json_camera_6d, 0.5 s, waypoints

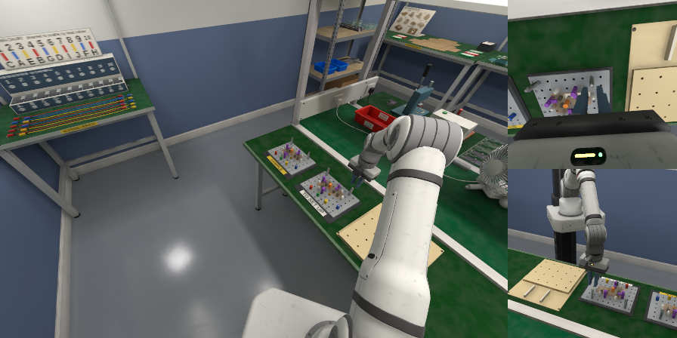R 448 63 911, 0 70 71, 52 61 -60, 16. Base. Camera 1551, 0 -70 -72
{"arm": {"position": [0.448, 0.063, 0.911], "rotation": [0.857, -0.368, 0.360, 0.515, 0.609, -0.603], "gripper": 0.016}, "base": [0.000, 0.000, 0.000]}

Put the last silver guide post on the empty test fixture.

{"arm": {"position": [0.444, 0.067, 0.818], "rotation": [0.861, -0.363, 0.355, 0.508, 0.612, -0.606], "gripper": 0.060}, "base": [-0.001, 0.000, 0.000]}
